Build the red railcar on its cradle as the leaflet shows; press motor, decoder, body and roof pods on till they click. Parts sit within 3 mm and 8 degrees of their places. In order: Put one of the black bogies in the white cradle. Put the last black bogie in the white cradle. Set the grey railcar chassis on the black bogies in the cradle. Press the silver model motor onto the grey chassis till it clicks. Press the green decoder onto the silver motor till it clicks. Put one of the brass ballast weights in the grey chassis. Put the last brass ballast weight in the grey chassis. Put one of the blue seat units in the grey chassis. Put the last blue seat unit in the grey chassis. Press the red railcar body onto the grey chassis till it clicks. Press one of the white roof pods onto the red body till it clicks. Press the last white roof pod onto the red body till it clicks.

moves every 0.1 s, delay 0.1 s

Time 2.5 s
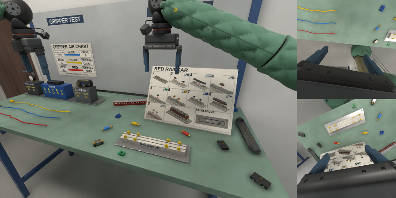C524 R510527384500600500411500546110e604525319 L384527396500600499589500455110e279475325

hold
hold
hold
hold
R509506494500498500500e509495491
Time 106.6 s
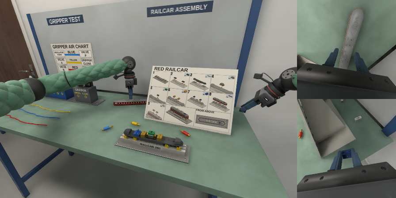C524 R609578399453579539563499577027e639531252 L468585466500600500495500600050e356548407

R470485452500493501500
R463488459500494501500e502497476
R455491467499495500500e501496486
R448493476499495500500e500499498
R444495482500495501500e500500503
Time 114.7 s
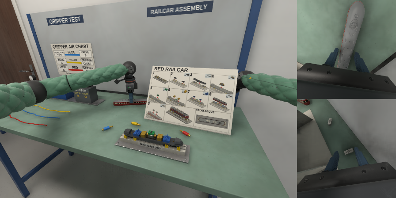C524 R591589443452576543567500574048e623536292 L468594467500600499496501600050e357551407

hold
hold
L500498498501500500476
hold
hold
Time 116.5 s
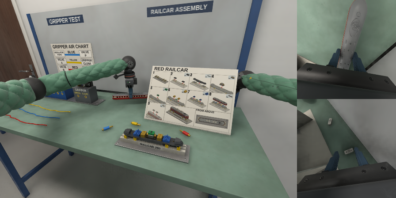C524 R591588443452576543567500574048e624536292 L468585467500600500496500600038e357547407

L500496498500501500500
L499488497500507500500
L499480496500514500500
L499476494500518500500
L499477490500519500500
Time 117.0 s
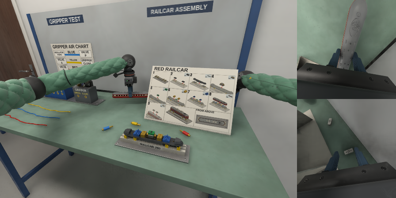C524 R591589443452576543567500574048e624536292 L468582467500600500506500600038e356546408

L498478487500519500500
L497481484500519500500
L497484481500519500500
L497487479500519500500
L496490478500519500500e498496500
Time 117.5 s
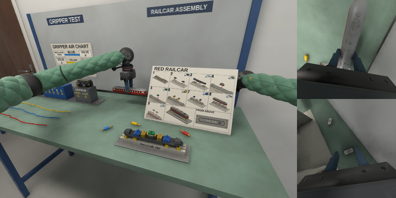C524 R591589443452576543567500574048e624536292 L467572460500600501540499592038e354542407

L495492478500518500500
L496493476500519500500
L496494476500519500500
L496496476499519501500
L496497477499518501500
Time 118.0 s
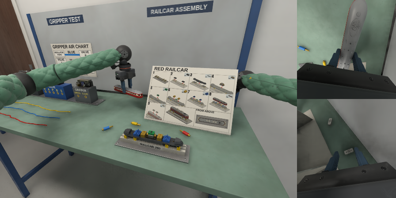C524 R591589443452576543567500574048e623536292 L465569449500600501569499572038e348541405

L497498476500519500500
L497498476500519500500
L499498476500518500500
L500498476500519500500
L502498476500519500500e503501501
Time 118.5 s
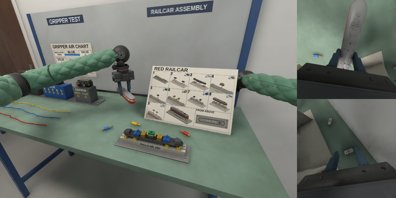C524 R591589443452576543567500574048e623536292 L464569437500600501589500545038e344541404

L502497476500519500500e505498502
L503497476500519500500
L504498476500519500500
L505498476499518500500
L506498476499519501500
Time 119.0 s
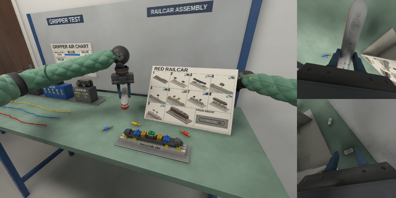C524 R591589443452576543567500574048e623537292 L465569425500600501599499511038e343540403

L507497477500519500500
L508497477500519500500
L508498477500519500500
L508498478500518500500
L508498478500518500500
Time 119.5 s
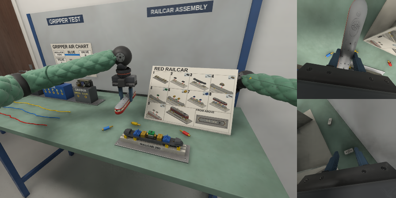C524 R591589443452576543567500574048e623537292 L469569414500600500597500476038e346541405

L509498478500519500500
L510498478500519500500
L510498478500519500500e516501505
L510497479500518500500
L511497479500519500500
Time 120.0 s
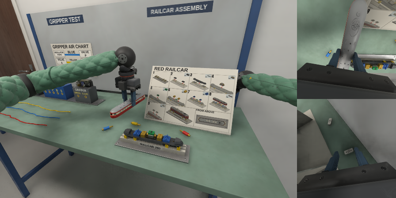C524 R591589443452576543567500574048e623537292 L475569403500600500584500445038e351542407

L511498478500519500500e516493506
L511498480500518500500e515485506
R500498499 L511497480500519500500e516489506
L512498479500519500500
L512498479500519500500
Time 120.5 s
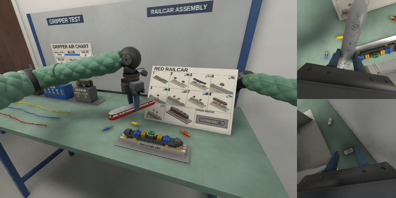C524 R591588443452576543567500574048e623537292 L481569393500600500560500420038e358537409

L512498480500518500500
L511499480500518500500
L511499479500519500500
L511499479500519500500
L511500479500519500500
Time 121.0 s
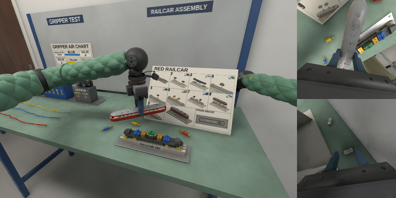C524 R591589443452576543567500574048e623537292 L488569383500600500529500404038e368538412

L511500480500519500500
L511500480500519500500
L511501480500518500500
L511503480500519500500
L511504480500519499500
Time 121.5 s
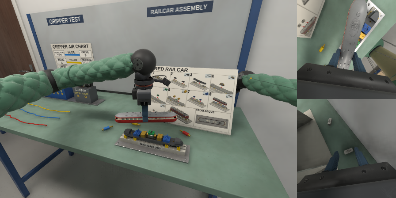C524 R591589443452576543567500574048e623537292 L494571373500600500495500400038e378540414

L510506482500518499500e517506500
L507511487500515500500e511508500
L503514492500511500500e505510499
L500510496500506500500e502509499
hold
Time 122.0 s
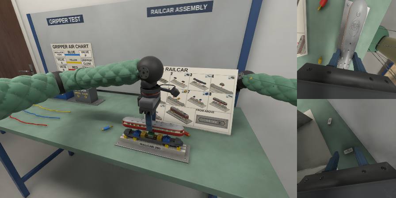C524 R591589443452576543567500574048e623536292 L499576365500600500467500406038e385542414

hold
hold
L499502499500499499500
L499506499499498498500
L499508500
L499508500
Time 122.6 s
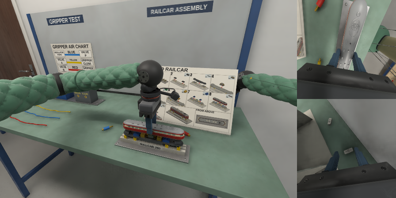C524 R591589443452576543567500574048e623536292 L499579365501600500466500406038e385544414

L499507499
L499507499
L499506499
L499506499
L499505500
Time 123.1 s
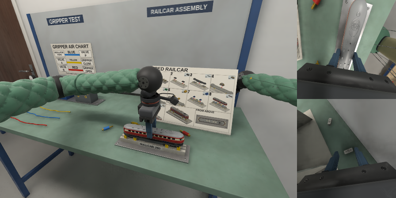C524 R591589443452576543567500574048e623536292 L499584365501600499467500406038e384547413

L499504500
L499504500
L499504500
hold
hold
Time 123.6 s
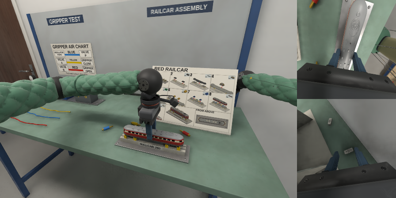C524 R591588443452576543567500574048e623536292 L499585365501600499466500406038e384548413

L499503500
L499501500
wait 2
L499499499501500500509
L499497499
L499496499
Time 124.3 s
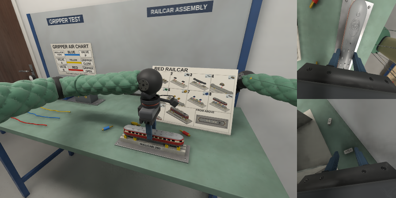C524 R591589443452576543567500574048e623537292 L499585365501600499466500406038e384548413

L499495499500500499509
L499495499
L499495499
hold
hold
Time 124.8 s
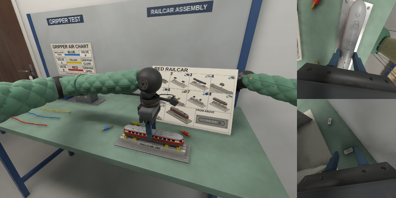C524 R591589443452576543567500574048e623536292 L499584365502600500466500406038e384547413

hold
L499498500500500500514
L499498500500500500509
hold
hold
L499493499
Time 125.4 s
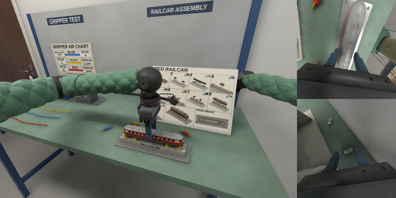C524 R591589443452576543567500574048e623536292 L499584365502600499466500406047e384547413

L499483498
L495476504500499498500
L488475514498496495500
L478481526497493492500
L471491534497491490500
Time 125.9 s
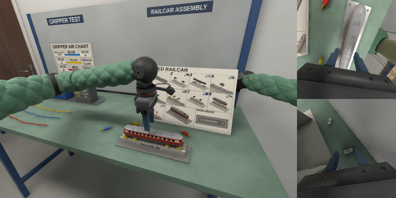C524 R591589443452576543567500574048e623536292 L496575369507600498470500405047e379544413

L469499538497490489500e431505485
L469502540497489488500
L470503539497490488500
L470503539498490488500
L470503540499490488500
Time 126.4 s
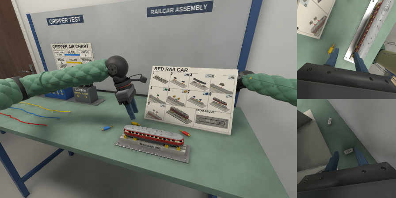C524 R591589443452576543567500574048e623537292 L480575389528596496488500401047e345545403

L470503540499489488500
L470502541500489487500e449496470
L471502539500490487500e455493471
L470502540501490488500
L470502540501490488500
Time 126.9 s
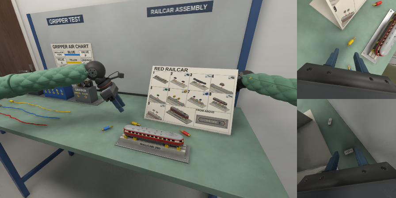C524 R591588443452576543567500574048e623536292 L463577410549587503507500400047e315543386

L471501540501490488500
L472501538502490489500
L477501531502492491500
L482500524502494493500
L489499515501496495500
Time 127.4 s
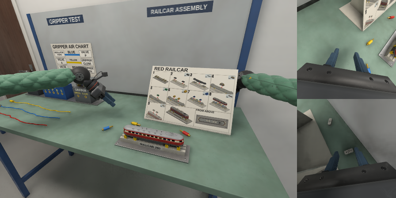C524 R591588443452576543567500574048e623537292 L448578429563577515523500403047e298538371

hold
L499498500
hold
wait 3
L502498498
L502498497
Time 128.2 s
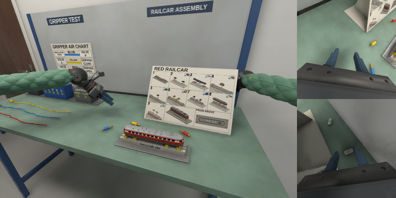C524 R591589443452576543567500574048e623537293 L446578432565574517526500403047e296537368

hold
hold
L500499499
R500499499500500500503
R498504502
R497509505
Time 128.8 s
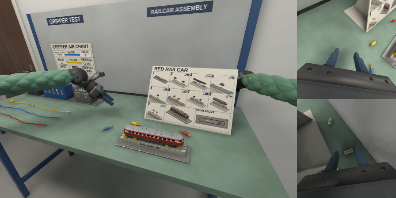C524 R591589444452576543567500574048e623537293 L446579432565575517525500403047e296537368

R496512506
R496511505500500500496
R498511503
R500509500
R500505499
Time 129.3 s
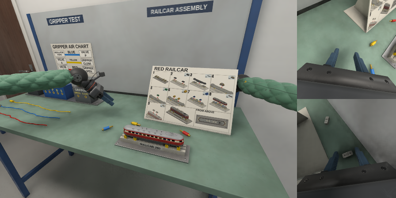C524 R589595447452577543567500574047e621540296 L446579432565575517525500403047e296537368

R500501498
hold
R500499498500500500460
R500498499
hold
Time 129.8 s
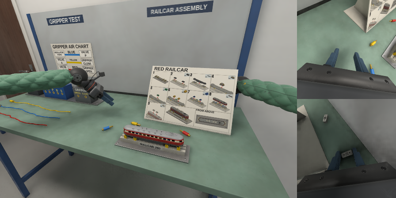C524 R589597446452577543567500574034e621541296 L446579432565575517525500403047e296537368

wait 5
R501498498
hold
hold
hold
R502493497
R503487496
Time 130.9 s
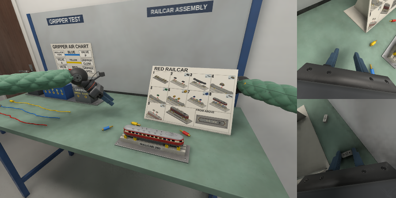C524 R589597446452577543567500574033e621541296 L446579432565575517525500403047e296537368

R506483493
R507485490
R506489492
hold
hold
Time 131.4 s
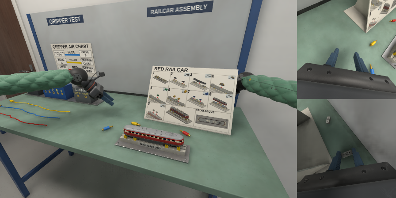C524 R592591444452577543567500574033e623538293 L446578432565574517525500403047e296537368

hold
R506497489
R512495477
R520494464e513497475
R521494458 Le505502505
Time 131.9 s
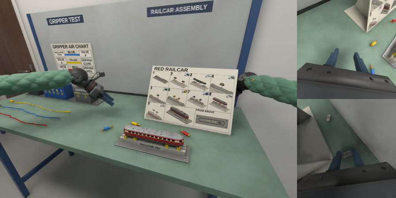C524 R595590440452577543567500574033e625538288 L446579432565574517525500403047e296537368

R522494453500498500500
R518495451500496500500
R514497447499495500500
R508496446499493501500
R503496445500491501500
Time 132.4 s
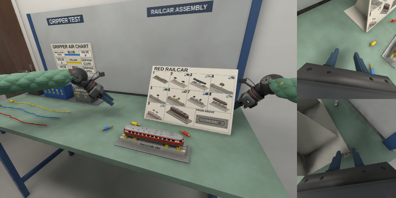C524 R605588416451577541564500577033e635535267 L446579432565574517525500403047e296537368

R498497444500489501500
R491498445500488500500
R485499445500486500500
R479500448499485501500e503499473
R473500450499483501500
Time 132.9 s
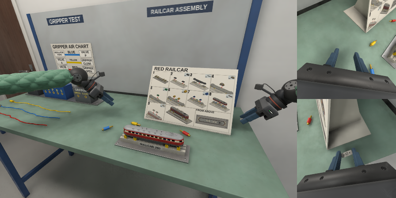C524 R604587388444577532548499587033e640536244 L446578432565574517525500403047e296537368

R466500456500483500500
R460501462500483500500
R454502468499482500500
R452504474499483501500e499505510
R455510479500485501500e499505512
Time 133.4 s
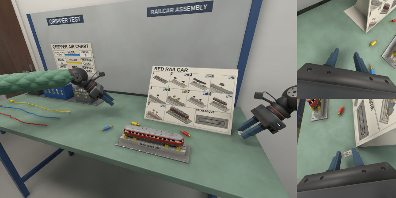C524 R587588366438577513521500598033e641536234 L446578432565575517525500403047e296537369

R464515483500488500500
R479516490500493500500
R492514495
R499509498
hold
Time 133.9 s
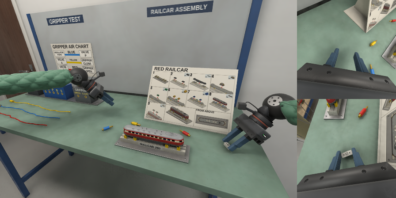C524 R572595359436577502504500600033e640539236 L446579432565575517525500403047e296537369

R500499499
hold
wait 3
R500499500
hold
hold
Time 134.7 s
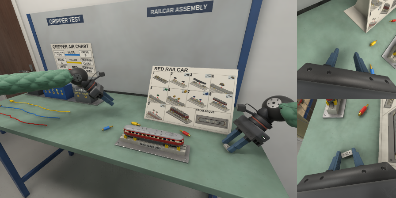C524 R572597359436577502504500600033e640539236 L446579432565575517525500403047e296537369

hold
R500499498500499500514
R500499498500499500512
R500499499500500500500
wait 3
R500494499500501500500
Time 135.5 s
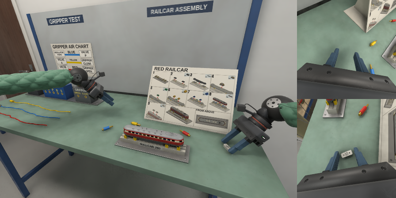C524 R572597359436577502503500600045e640539236 L446579432565575517525500403047e296537369

R500487499500503499500
R500484500500506497500
R501488500499511494500
R501492501499515493496
R501495501499516492500
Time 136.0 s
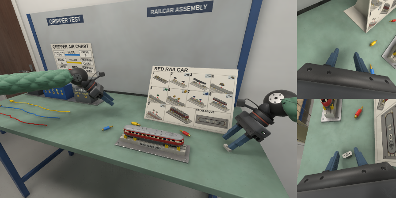C524 R572592359441580508515501599045e641537234 L446579432565575517525500403047e296537369

R501497501498516492491
R501497501497517492500e501489501
R501497500497517492496
R501497500497517492500
R502497499496516493495
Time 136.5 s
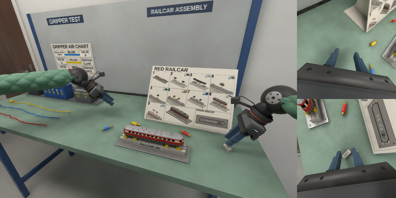C524 R572591360458588521544500590032e641531231 L446579432565575517525500403047e296537369

R501497499495516493500
R501498499495516493500
R501497499495516494500
R502497499494517494500
R501497498494517494500
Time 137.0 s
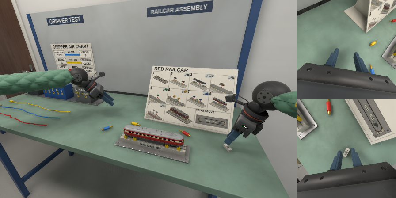C524 R573590360476594523568500573027e641528234 L446579432565575517525500403047e296537369

R500498498494516494500
R501497498493516495500e499491520
R501497498493517496500
R500497498493517496500
R500497497492516496500
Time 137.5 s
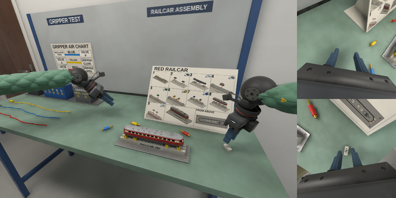C524 R573589360491598516587500549027e641524241 L446579432565575517525500403047e296537369

R500497497492516497500
R500497497492516497500
R500497496493515498500
R499497497493513498500
R500498497495510499500
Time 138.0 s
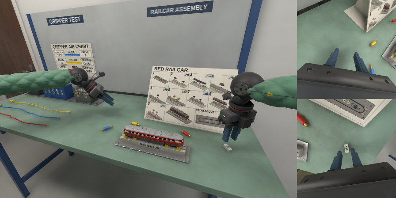C524 R573588359499600504598500522027e640522248 L446579432565575517525500403047e296537369

R500498498497507500500
hold
hold
hold
R500507499
R501515499
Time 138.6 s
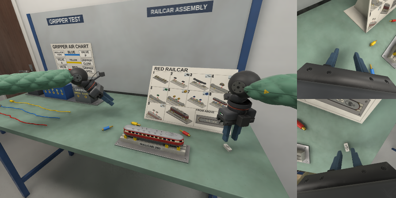C524 R573588359500600500599500514027e639522251 L446579432565575517525500403047e296537369

R501520499
R501518499e499506506
R500515498
R500510498
R500505498
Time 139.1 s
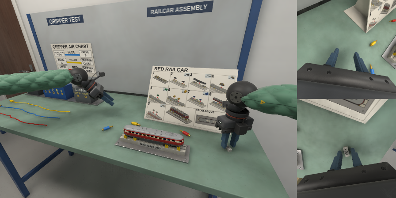C524 R573597359500600500599500514027e639525252 L446579432565575517525500403047e296537369

hold
R500499499
R500499499500500500479
hold
hold
hold
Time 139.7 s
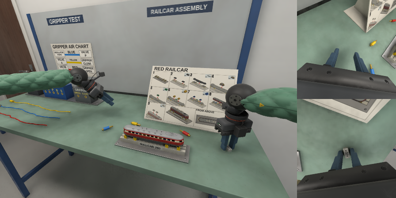C524 R573598359500600500599500514013e639526252 L446579432565575517525500403047e296537369

hold
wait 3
R501489499
R501480499
R500474498
R499475498
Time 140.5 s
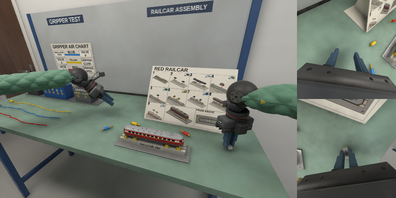C524 R573594359500600500599500514013e639524251 L446579432565575517525500403047e296537369

R500483499
hold
hold
hold
hold
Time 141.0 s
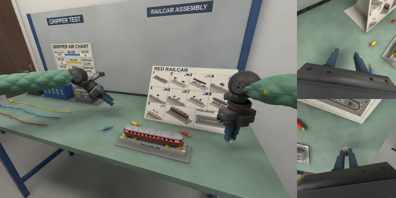C524 R573588359500600500599500514013e639522251 L446579432565575517525500403047e296537369

hold
R498487499500495500500
R495475500500490500500
R487466501500486500500e497486514
R477464501500484500500e496484519
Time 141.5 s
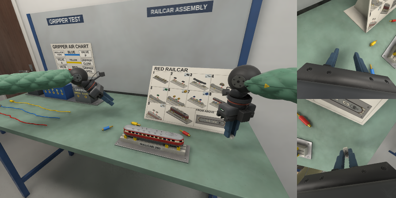C524 R572583359500600500598500521013e639520252 L446579432565575517525500403047e296537369

R467467502500482500500e494485526
R459476502500481500500e492490532
R455483504500481500500e491493536
R454488504500481500500e490496538
R453494503500481501500e489498538
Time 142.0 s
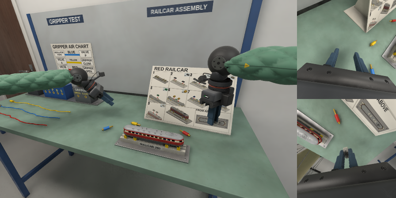C524 R552569360500600500584500554013e636513263 L446579432565574517526500403047e296537369

R453497502500482501500e487497539
R453498503500482500500
R452499503500481500500
R451502503500481501500
R453503503500482501500
